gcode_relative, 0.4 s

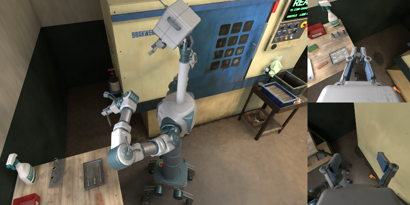R 260 -450 778, 73 -3 -69, -4 -100 0, 96. L 419 151 691, 79 0 -62, -1 -100 -1, 10. Base. Camera -4 828 1481, 14 -71 -69, -98 -18 -1

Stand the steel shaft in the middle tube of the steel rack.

T1 G91 G1 X0.3 Y0.6 Z0.2
T2 G91 G1 X0.3 Y0.6 Z-0.1 A0.0 B0.0 C0.0 S0.5
M100 (base) 43.9 23.3 1.5
